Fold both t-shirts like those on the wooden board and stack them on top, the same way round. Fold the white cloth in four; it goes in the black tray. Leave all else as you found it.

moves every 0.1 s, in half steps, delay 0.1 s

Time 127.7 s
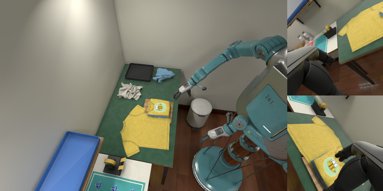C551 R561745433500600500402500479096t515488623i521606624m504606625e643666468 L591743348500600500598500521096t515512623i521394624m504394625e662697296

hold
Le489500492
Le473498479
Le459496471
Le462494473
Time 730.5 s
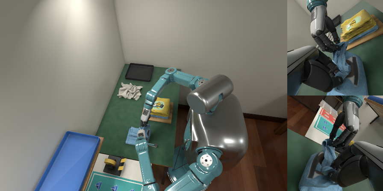C551 R490767389498599488446489416000t515543623i521556625m505555624e543725474 L484767361503599511520510403000t515459623i520443625m504444625e506730263

hold
hold
hold
hold
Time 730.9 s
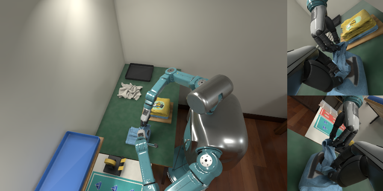C551 R489767389498599488446489416000t515543623i521556625m505555624e543725474 L484767361503599511520510403000t515459623i520443625m504444625e506730263

R489502503500500497500 L489502503500500497500
R475504506499500493500 L475504506499500493500
R460506509499500490500 L460506509499500490500
R455510512499500487500 L453508510497500489500
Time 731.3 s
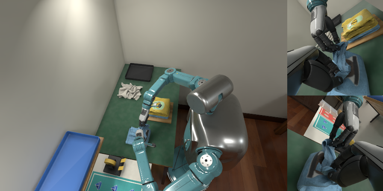C551 R486768390502599488446491416000t515543623i521556625m505555624e542725474 L481768362506599510521509403000t515459623i520443625m504444625e505730265

R452512512497500486500 L451512510497500489500
R452516512497502486500 L452514512499500487500
R453520510499502487500 L453518510499500487500
R453522510499500490500 L455524509497500489500
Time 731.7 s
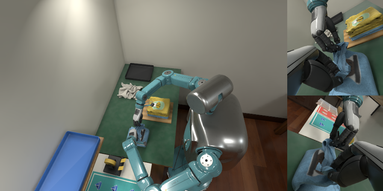C551 R477771392512598486445495417000t515543623i521556625m505555624e536726468 L471770364516598509521506402000t516459623i520443625m504444625e501730272

R456526510499500490500 L456528510497498489500
R458532512499500487500 L456530510497498489500
R459534510499500487500 L458532509497500489500
R460534509497500489500 L460534509497500489500
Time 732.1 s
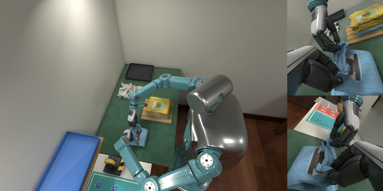C551 R468776394521597485445499417000t515543623i521556625m505555624e531728461 L462776366524597507522502402000t515459623i520443625m504444625e499731281

R463536509499502490500 L463536509497500489500
R465538507500502489500 L466538509497500489500
R472538506499500490500 L472538506497500492500
R479536504499500493500 L477536503499500493500
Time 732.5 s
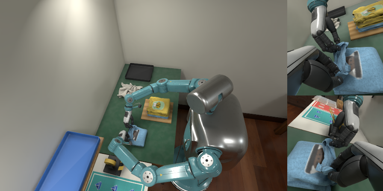C551 R461784395529594483445502417000t515543623i521556625m505555624e525730450 L455784367533594505521498402000t516459623i520443625m504444625e497732294

R486530503 L484528502499498496500
R490522501500500497500 L492522503
R496512501 L496512501
L499506499
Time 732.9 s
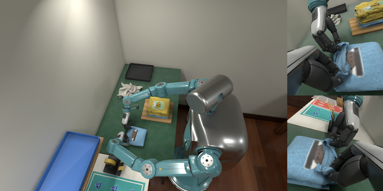C551 R458789396532593482445503417000t515543623i521556625m505555624e521731442 L453789368536593505522497402000t516459623i520443625m504444625e496731303

hold
hold
hold
R500502503t501509497i500492497m500497499 L499500499499500499500t501489496i500509497m500504498
R499502504t501508497i500493497m500498499 L497500497t501491497i500508497
